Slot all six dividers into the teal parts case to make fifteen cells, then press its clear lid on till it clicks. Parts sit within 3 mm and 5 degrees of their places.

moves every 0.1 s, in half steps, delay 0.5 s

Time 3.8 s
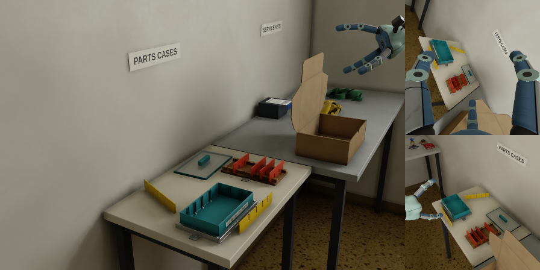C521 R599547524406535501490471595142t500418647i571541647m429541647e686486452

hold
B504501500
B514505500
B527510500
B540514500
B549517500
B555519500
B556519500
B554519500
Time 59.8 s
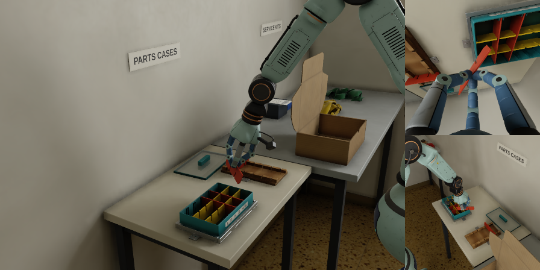C521 R519626522471595510411477462000t500491646i505504645m495504646e591499501

R465510443493474475500
R476510457495482485500
R487510475
R492510488500496500500
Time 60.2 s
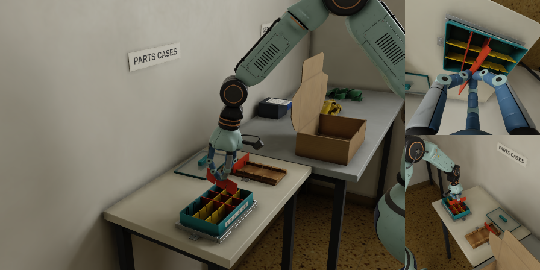C521 R507626502490599499431493428000t500491646i505504645m495504646e581505496

hold
R500500500499500501500
hold
hold
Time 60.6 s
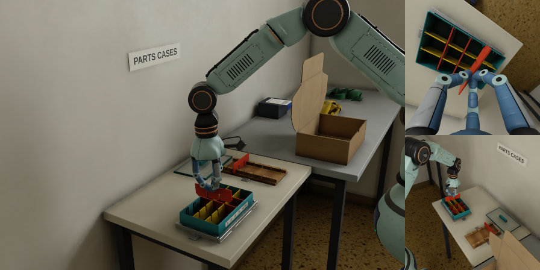C521 R501628491508600495445500417000t500491646i505504645m495504646e568516492

hold
R499502501
R499506501
R499508501
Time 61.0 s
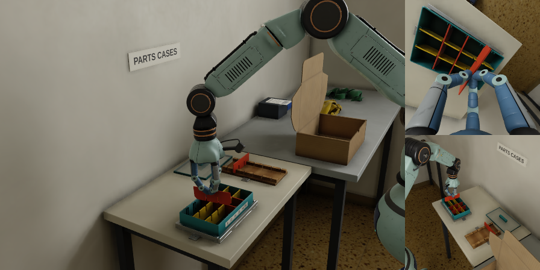C521 R501629490507600494446499416000t500491646i505504645m495504646e567517491

R501510501500502500500
R501512501
R500512500
R500512500
R500512500501500501500
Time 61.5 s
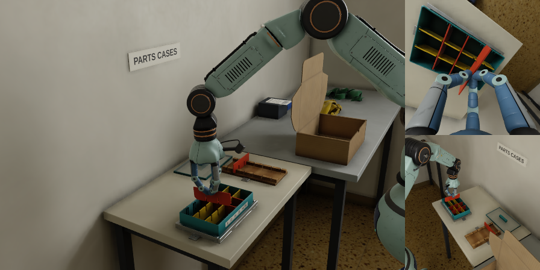C521 R500630490507600494446499416000t500491646i505504645m495504646e567517492

R501510501
R501510499
R499510501
R496510502
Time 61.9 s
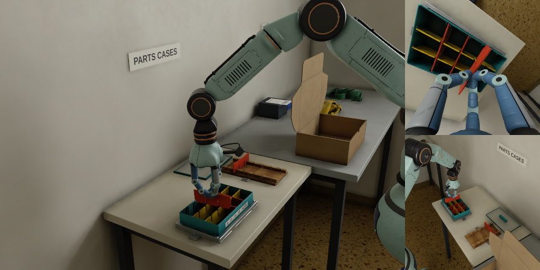C521 R500632490507600494445499417000t500491646i505504645m495504646e566518492

R495508503
R495510503
R499512501
R501510499500500503500
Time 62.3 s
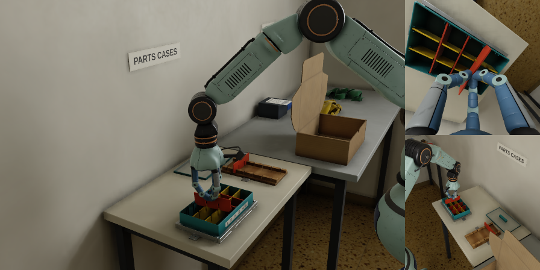C521 R501635490507600495445499417000t500491646i505504645m495504646e565519492

R504510498503500505500
R504510498505500507500
R504512498506500508500
R504512498506500508500
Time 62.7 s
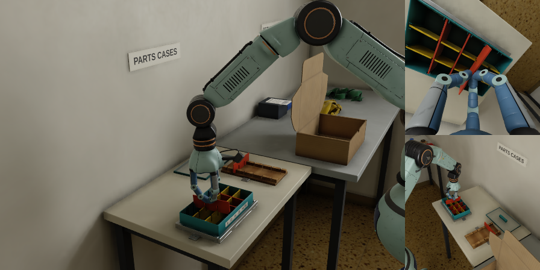C521 R500637491507600495445500417000t500491646i505504645m495504645e564521492

R501510499505500507500
R501510499
R500510500
R500512500
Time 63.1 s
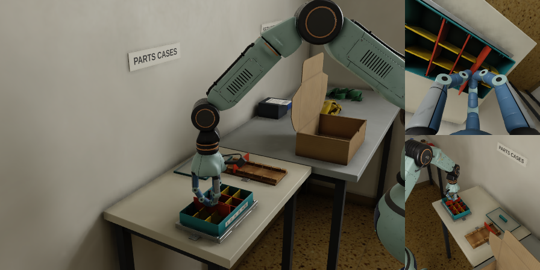C521 R500639491503600497445499417000t500491646i505504645m495504645e565520491

R500512500
R500510500
R500506500
R500504500
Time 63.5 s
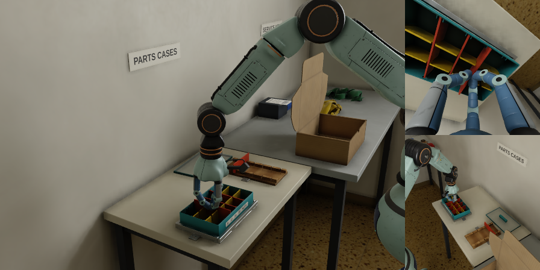C521 R501642490499600500445499417000t500491646i505504645m495504645e565519491

hold
hold
R500502500t500515492i484490489m517489488
R499500499t500501499i498499499m502499499
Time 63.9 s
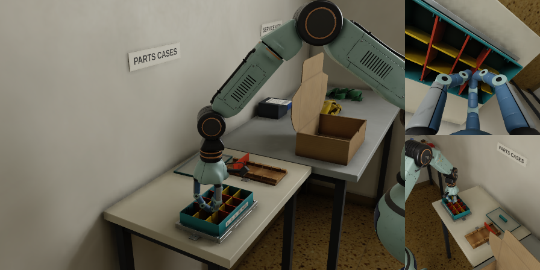C521 R501644490499600500445499417000t500491646i505504645m495504645e564521491

R499498499t500498500i502501500m498501500
R499498499t500497500i503502500m497502500
R499496499t500494499i505503500m493504500
R500494500t500494500i506503501m492503501
R500486500t500496500i506502501m492503501
R500476500m492502501
R500456503500502500500i503501501m494502501
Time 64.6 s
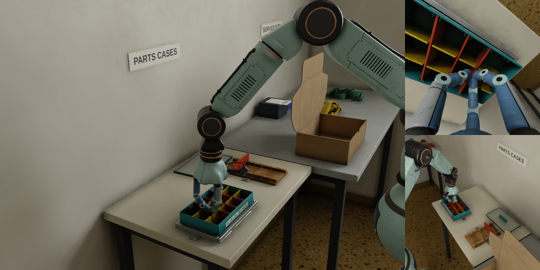C521 R501643490499600500445499417002t500489647i507505646m494505646e564521491

R505440512500506503500m499500500
R518452549501518514500
R532474585500534527500m502499500
R538488601501544535500
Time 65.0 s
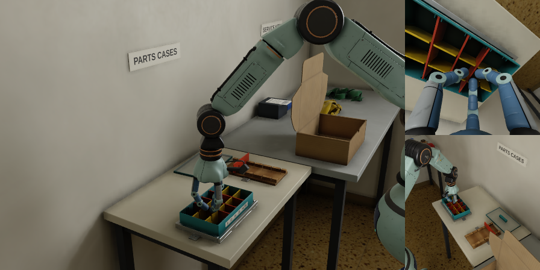C521 R501642490499600500445499417014t500483647i512508646m488508646e565520490

R540496603502550540500
R538500601499556531500
R536500601494560519500
R536500604491562510500
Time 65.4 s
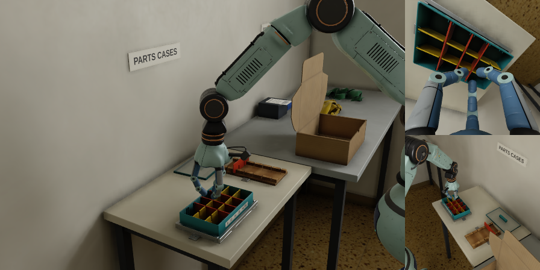C521 R502632494494600501440497420019t500483646i515509647m484509646e572512492

R536500604488564505500
R536500601486564504500
R534502606486564501500
R534500606482560490500
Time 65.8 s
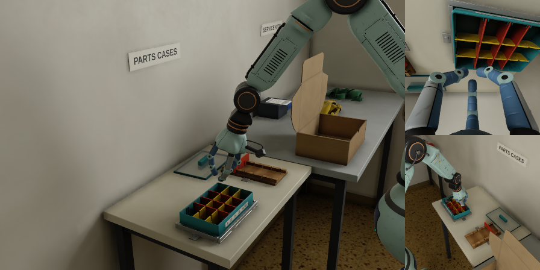C521 R510630517470595507418478448018t500483646i515509647m485508646e583504500

R533502602479554479500
R528508595476548473500
R525514586477540472500
R521522572483530477500
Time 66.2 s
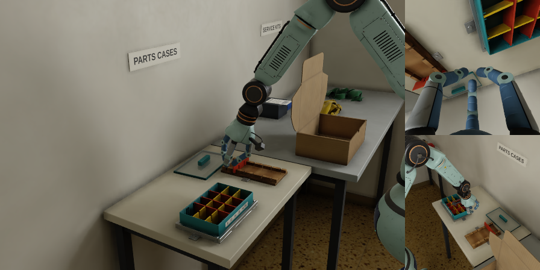C521 R518630539469594514405470494018t500483646i515509647m485508646e587504508

R516528552491520486500
R510526528495514493500
R503520511
R500512503
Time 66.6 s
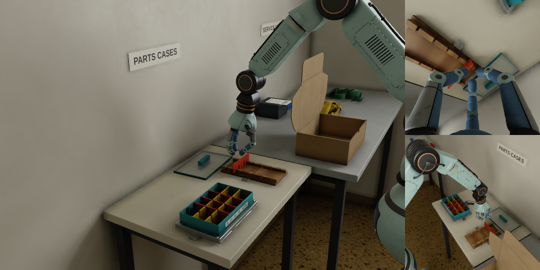C521 R525631561487599508409485538018t500483646i515509647m485508646e585510519

R500504500
hold
hold
R499508501t500498500i502501500m498501500
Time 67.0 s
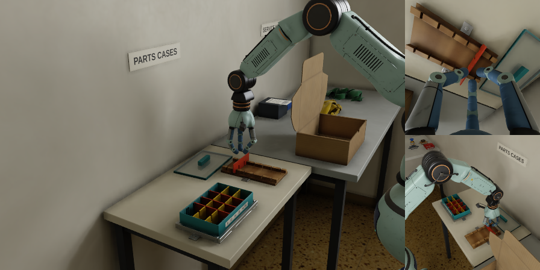C521 R529636573500600499416500554018t500483646i515509647m485508646e581520528

R497516500
R497522500
R500524500500502500500
R500520500
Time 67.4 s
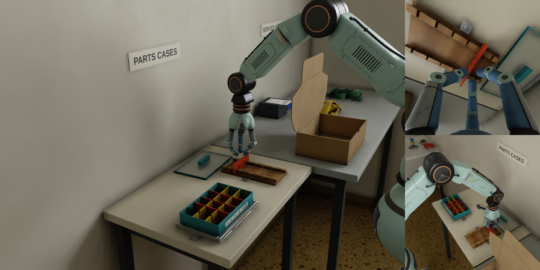C521 R529637573500600500416500555018t500483646i515509647m485508646e580521529

R499512501
hold
hold
hold
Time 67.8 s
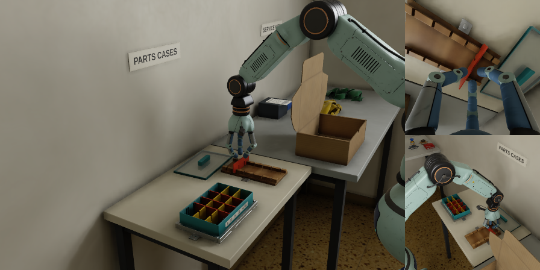C521 R529640573500600500416500555022t500481647i516509647m484509646e579522530

Rt500505500i496497500m504498500
hold
Rt500505500i495497500m504498500
Rt500505500i495498500m504498500
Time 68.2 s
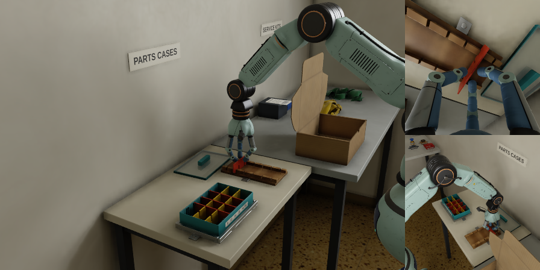C521 R529643574500600500417500555022t500481647i517510647m483509646e578524530

Rt500505500i495498500m504498500
Rt500505500i495497500m504497500
Rt500501500i495497500m505497500
Ri500499500m505497500
Rt500500499i500500499m506497499
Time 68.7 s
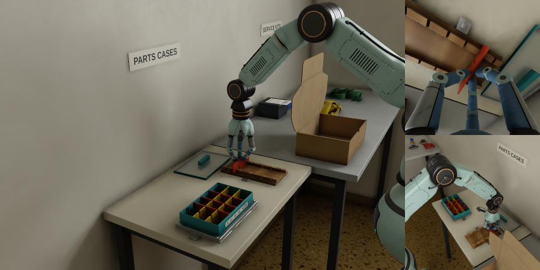C521 R529643573500600500417500555012t500486647i513507647m487507647e578524530

Rt500507497i492495495m506496496
Rt500517491i479488486m518489486
Rt500525484i470482475m527483475
R500496500t500526483i470482473m529482473
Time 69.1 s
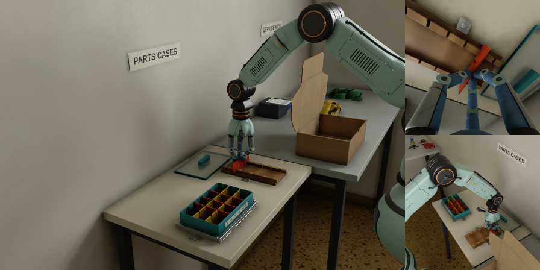C521 R529643573500600500417500555005t500489647i508505648m491505647e578524530

R500486500
R500466500
R500446500501498501500
R495436479504490504500
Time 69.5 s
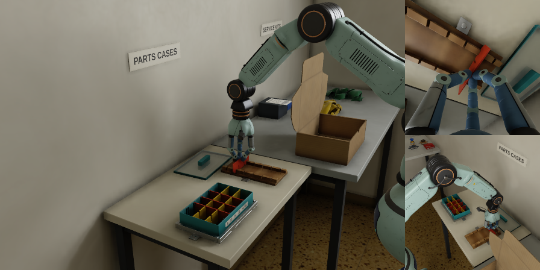C521 R529643573500600500417500555000t500490646i506504646m494504646e578524530

R484440446511478512500
R473458419517466520500
R469478405523460526500
R469492400524454527500
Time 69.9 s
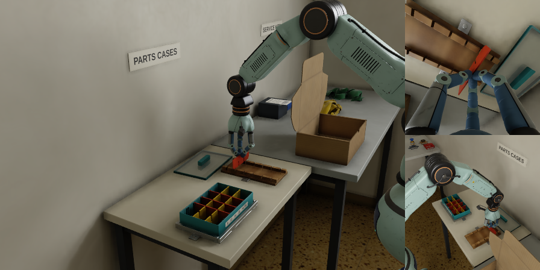C521 R529638574500600500417500555000t500491646i505504646m495504646e580522529

R469498400523450523500
R464500399518446513500
R464502399513444503500
R464502399511442497500
